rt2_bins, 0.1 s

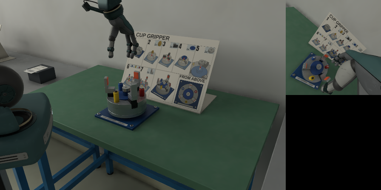R 408 189 260, -17 -16 -97, 83 51 -23, 74, tips 15 2 124, 24 92 125, 6 91 126. Base. Camera 282 -649 505, 21 88 -43, 97 -24 -3

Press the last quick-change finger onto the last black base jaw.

0 121 119 133 126 134 124 58 128 128 128 128 128 128 128 128 128 128 128 128
